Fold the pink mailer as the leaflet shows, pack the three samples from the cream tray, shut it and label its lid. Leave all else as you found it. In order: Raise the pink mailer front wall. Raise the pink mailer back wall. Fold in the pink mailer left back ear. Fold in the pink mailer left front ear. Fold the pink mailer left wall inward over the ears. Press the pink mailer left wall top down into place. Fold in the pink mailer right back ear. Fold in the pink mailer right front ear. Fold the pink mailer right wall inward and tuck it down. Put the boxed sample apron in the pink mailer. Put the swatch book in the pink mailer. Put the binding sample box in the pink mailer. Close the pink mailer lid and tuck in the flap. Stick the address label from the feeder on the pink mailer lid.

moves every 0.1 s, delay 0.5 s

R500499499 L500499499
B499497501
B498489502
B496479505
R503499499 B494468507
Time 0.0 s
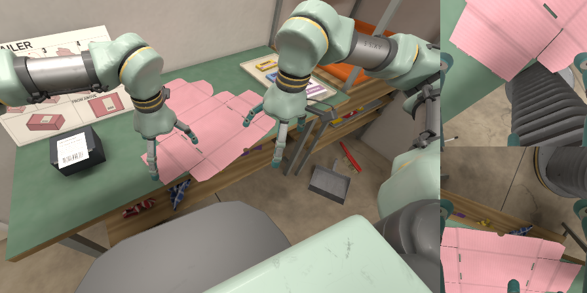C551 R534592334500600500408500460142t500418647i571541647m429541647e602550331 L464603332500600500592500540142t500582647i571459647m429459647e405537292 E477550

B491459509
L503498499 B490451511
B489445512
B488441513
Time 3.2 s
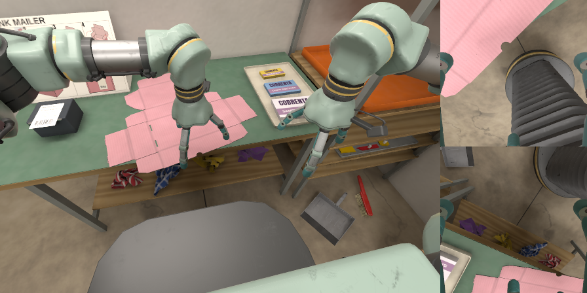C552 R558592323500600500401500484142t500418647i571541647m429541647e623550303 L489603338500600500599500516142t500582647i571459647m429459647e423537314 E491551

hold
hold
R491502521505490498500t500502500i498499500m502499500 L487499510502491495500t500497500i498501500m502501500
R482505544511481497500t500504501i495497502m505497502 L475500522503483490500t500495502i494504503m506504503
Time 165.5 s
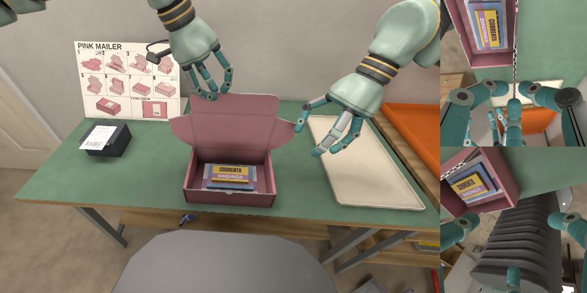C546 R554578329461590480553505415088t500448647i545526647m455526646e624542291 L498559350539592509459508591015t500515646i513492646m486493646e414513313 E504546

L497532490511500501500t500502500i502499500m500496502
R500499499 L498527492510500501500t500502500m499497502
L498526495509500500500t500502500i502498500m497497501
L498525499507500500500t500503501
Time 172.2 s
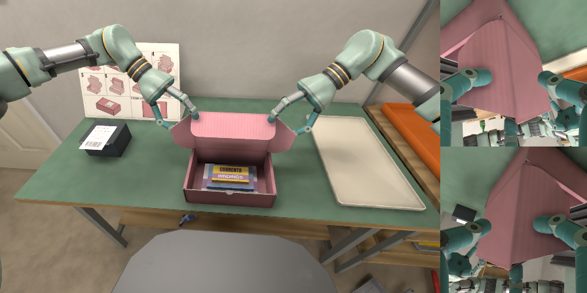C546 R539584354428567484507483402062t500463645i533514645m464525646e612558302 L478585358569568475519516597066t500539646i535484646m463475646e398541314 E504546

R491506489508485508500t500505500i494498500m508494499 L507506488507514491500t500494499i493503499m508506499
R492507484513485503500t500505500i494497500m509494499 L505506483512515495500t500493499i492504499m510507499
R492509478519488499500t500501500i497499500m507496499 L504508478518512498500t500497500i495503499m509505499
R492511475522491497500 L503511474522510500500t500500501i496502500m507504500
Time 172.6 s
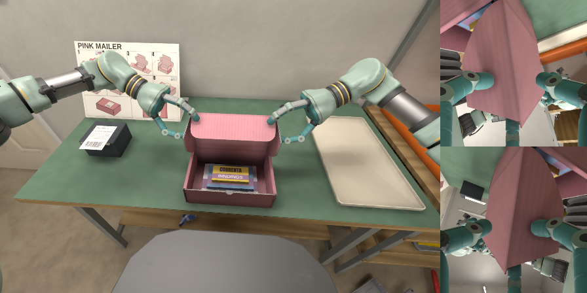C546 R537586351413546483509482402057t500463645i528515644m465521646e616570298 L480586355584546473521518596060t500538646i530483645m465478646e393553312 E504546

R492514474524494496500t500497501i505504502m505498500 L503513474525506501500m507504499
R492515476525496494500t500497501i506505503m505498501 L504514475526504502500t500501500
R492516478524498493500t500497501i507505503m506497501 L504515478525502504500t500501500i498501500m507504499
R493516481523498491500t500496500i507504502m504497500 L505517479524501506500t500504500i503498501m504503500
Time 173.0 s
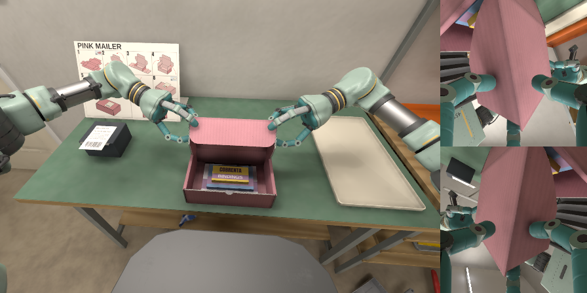C546 R535587347412540474526493404051t500468645i526514644m465519646e614574298 L481588351584540463537508593053t500531645i528484645m465480646e394558313 E504546

R493517483521499488500t500497500i505503501 L506517481523501510500t500506501i506496502m502502501
R492518484519501485500t500495500i505503500m501498499 L506519483521499513500t500507501i508495502m499500501
R493520486517506486500m500498499 L505519485519494512500t500505501i507495501e493484493
R495520487516512489500t500496500i504502500m499499500 L503520487517488509500t500505500i507496500m499499500
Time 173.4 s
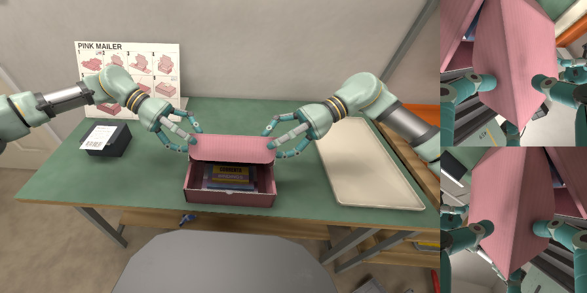C546 R534592340417552480533516407058t500465646i531518646m466521647e619575294 L482592343581551470544484588053t500532646i527485645m465479646e389558309 E504546

R497520488514517494500i502501500 L501519488515483504500t500503500i505497500
R498517489513518498500i501500500m500500501 L500516489513482500500t500502500i502499500
R499511492509514501500i498498500m500499500 L501510491509486498500i499500500
Ri500500499m502498499 Lt500499500i499500500m501502499
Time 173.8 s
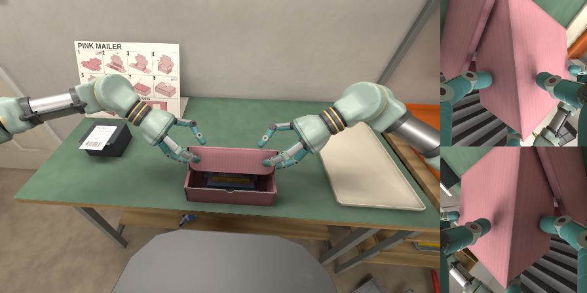C546 R532598334425566493536532413065t500461646i538522647m466520647e623574289 L483599338573566484547468582063t500538646i534481647m464479647e384556304 E504546

Rt500506499i497502500m507495498 Lt500494499i497500500m506505499
Rt500509499i495502500m510494498 Lt500491499i496499500m507506499
R499502500500500500500m509494498
Rt500506499i498502500m506495499 Lt500493499i497500500
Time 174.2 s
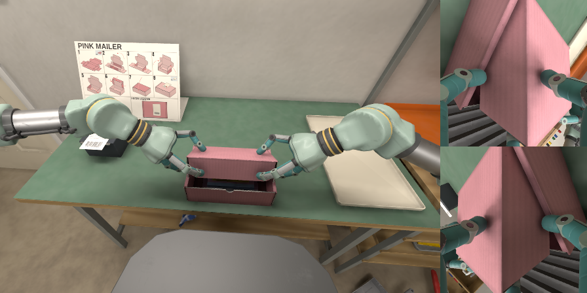C546 R531605332431570517524544413070t500457646i538521647m464521647e628576283 L483605335571570509534455583071t500543647i537479646m463477647e380552300 E504546

Rt500503500i500502501m502497500 Lt500495499i499500500m501503499
Rt500502500i503502501m500498500 Lt500497500i501499501m499502500
R499501498499500500500t500501500m499499500 Li502499501m498501500
R498502499499504497500t500501500i504502501 L502502499500496503500t500498500i503498501m498500500
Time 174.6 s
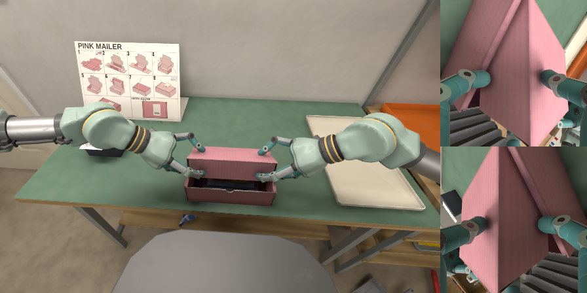C546 R531605331431569522519547414065t500458646i535520646m466519646e629577280 L483605335571569514530453583065t500542647i534481646m466480646e378553298 E504546

R497503499501508493500t500501500i503502501m500499500 L504503499501492507500i502498501
R496504498504506488500t500501500i501501500m500499500 L505504497505493511500t500499500i501499500m500501500
R496506497507501485500t500502500i498501501m502498500 L505505496508499514500t500498499i498499500m502501500
R496506496507495483500t500508499i491497499m509494498 L504506495509505516500t500493499i492502499m508505499
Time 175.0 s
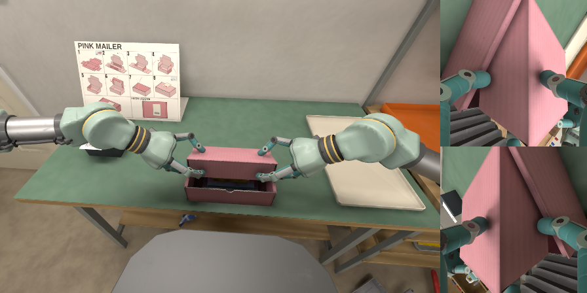C546 R531605331432569523520547414064t500458647i534520646m467519647e629577280 L483605335571569514530453583064t500542647i534481646m466480646e378552298 E504546

R496506495505491482500m510493498 L503506494507509517500
R496504493501487482500t500506499i496500499m507494498 L503505493504512517500t500493499m507505499
R496503492498485483500i498500500 L503503492500514517500e526473519
R497502493494486482500i499500500m503496499 L502502492496513518500m503504499
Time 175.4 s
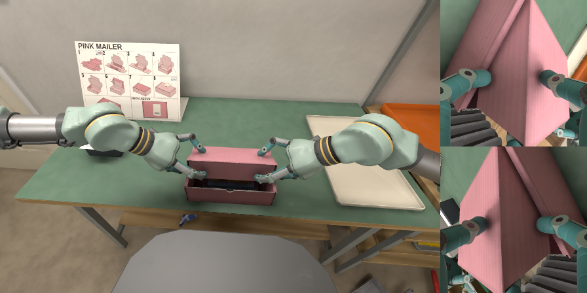C546 R531606331439574529519548414064t500458647i535518646m466520646e628576282 L484606334564574521529452583066t500542647i535483646m465479646e380551301 E504546

R499501494491488481500i499498500 L500501494493511520500
R500500495488491481500 L499500495491509521500i498502500
R501500495486492481500t500502500i499499500m502497499 L498500496489508521500i498501500
R503501496484493483500t500501500i501501500m501497499 L496501496487507520500t500499500i501500500m502504499
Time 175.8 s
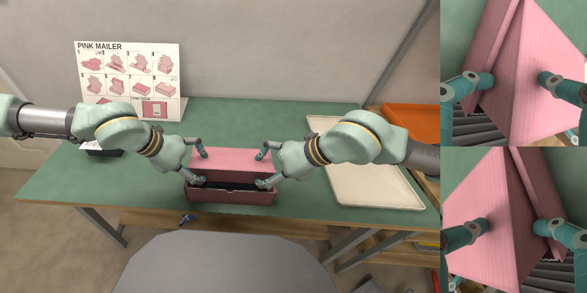C546 R530608330452583528536548420057t500460646i530517645m470518646e624571288 L484608333552583521545452575057t500539646i530483645m469481646e386545305 E504546

R504502496482495484500i500501500m502498499 L495502497484505518500t500497500i501500500m504503499
R505504497480496486500t500506499i497499499m507495498 L495504498481504516500t500494499i498501499m507505497
R505506498478497488500t500509499i495498499m509494497 L495506499479503515500t500491499i496502499m510507497
R505508499476498489500t500512498i494497498m513491496 L495509499477501514500t500489498i495503499m513509496
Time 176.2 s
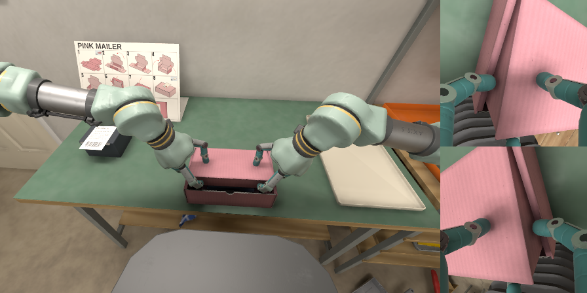C546 R531609328467593515553532421056t500461646i530516646m469518646e618563297 L484609331535593511562468571055t500538646i527484645m468481647e395536311 E504546

R504509501476500491500t500511499i495497499 L496509500478500513500t500490498
R502504500483500493500t500508499i494496499m508495498 L498505499484499509500t500493499i496503499m507505498
Rt500499502i506503503m493504503 L499501498491500505500t500502502i506496502m495498502
R501502496496500498500t500497502 Lt500504503
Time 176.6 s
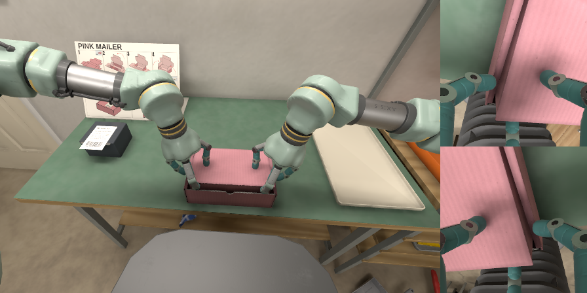C546 R532609327482598496561508421062t500455646i528516645m466522647e609557305 L482609331518598494570491570062t500543646i527485645m464477648e406530317 E504546

Rt500495503 Lt500506503
R500503497t500495503 Lt500505503m497498501
Rt500495503i501501500 Lt500505503
R500500500500500500500t500494502 L500499500500500500500t500506503
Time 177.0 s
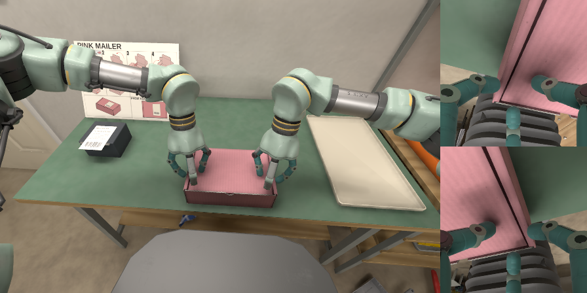C546 R533611326491596474561485423037t500469644i522513644m479512643e602554309 L481612330506596473570515570039t500531644i522487644m477487644e415531320 E504546

hold
Rt500493502 Lt500507502
hold
Rt500492502 Lt500507501
R499502499 L501502499t500508501
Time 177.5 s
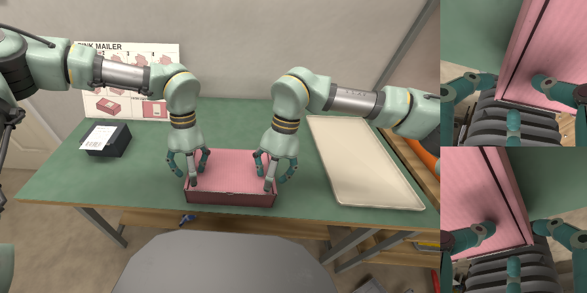C546 R534611327491596473561483422051t500468646i530517647m470517647e601554310 L481611330505596472570517569050t500532646i529483646m471483646e416531321 E504546

R499504498498499499500 L501505497498500501500
R499505498t500491501 L502505496
L501505496t500509502
Rt500490502
hold
Rt500489503 L501505497
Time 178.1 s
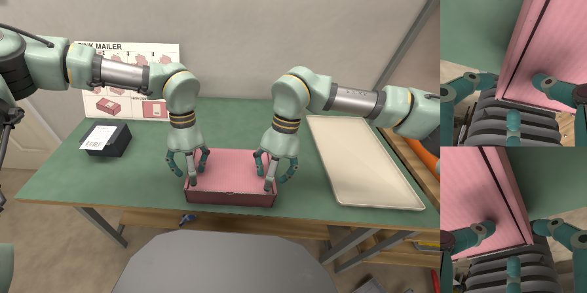C546 R534611327491596473561484422052t500468647i530517647m470517647e601554310 L480611330505596472570517569051t500533647i529483646m471483646e416531321 E504546

Lt500510502
R499503498 L501503497
R500493498t500488503 L499492497
R501482500500502499500t500494502i499499500m501499500 L494479497500500499500t500506502
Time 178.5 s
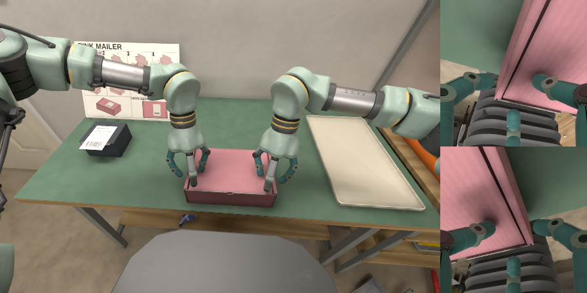C546 R534611327492596472561483423052t500468646i530517647m470517647e601554311 L481611330505596472570517570051t500533646i529483646m471483646e416531321 E504546

R508474510504512497500t500503499i494497498m505497498 L477468498506498492500t500496500i495503499m506503499
R517469520509524495500t500515496i488493496m512493496 L456463498513496485500t500484496i487508496m513508496
R525472529514536493500t500522493i479488491m520488491 L436472498518494479500t500477493i478513491m522513491
R529477534517542491500t500504500i498499501m502499501 L426484500522494475500t500496500i499501501m501501501
R532482538518546491500t500500502m497502503 L421496502523493474500t500501501i502499502m499499502
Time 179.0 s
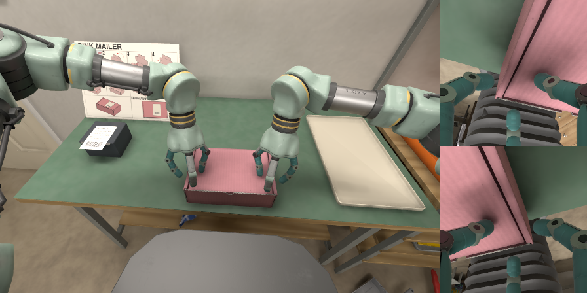C546 R534610326492596472561482423055t500462648i530517647m470517647e601553310 L480610330505596471570518570055t500539647i529483646m471483646e416531321 E504546

R534485541519547491500t500497502i503502503m497502503 L420502504524492473500t500505503i508496505m492495505
R535485542519549491500t500502501i501500502m500500502 L419506505524492473500i501500501m499500501
R535485541519548490500t500502500i498499500m502499500 L419508506524492472500t500501502i502499502m498499502
R527488531515537493500t500510496i487492494m512493494 L421512509524492473500t500497501i499500501m501500501
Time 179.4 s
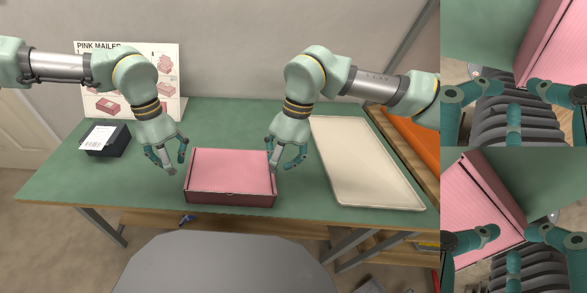C546 R539601333491598484536488407023t500477643i516509642m484509641e604548308 L466600330522597486567496574021t500522643i515491641m485492641e396528309 E504546

R516493517509522496500t500499500i500500501m499500500 L424515512523492474500t500495498i495503498m506503498
Rt500506498i492495497m508495497 L430518514521492477500t500498500i499500500m501501500
Rt500495503i507504504m494504504 L437519515520493480500t500496498i495503498m505503498
R501499500t500500501i499499500m501500501 L442520515518493481500t500491497i489506495m511506495
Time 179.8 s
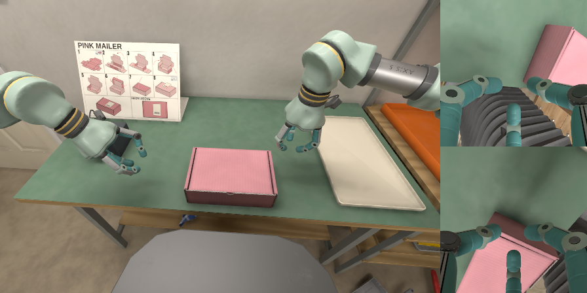C546 R551597348500600508483508402031t500475646i520511646m480512646e609544304 L441601332551585514554456572033t500526646i521488645m480488646e366543277 E504546

Rt500497502i506504502m494503503 L444520515518494481500t500497501i498501501m501501501
L447519516517494482500t500499502i500500502m499499502
L459519522515495486500t500504502i504498503m496498503
Ri502501501 L474520526511496491500t500494498i493504497m508504497
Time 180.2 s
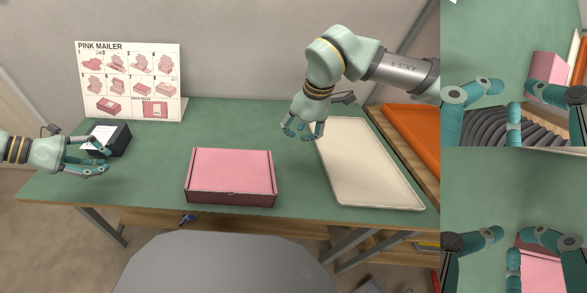C546 R557594355508598517459519411019t500480644i514508644m486508643e610542304 L418605337571560537530427561027t500523646i519489645m482490645e357555250 E504546

Rm499501500 L488514521t500499500i501499501m499500501
L497507512m498499501
L500501504
Li502499501
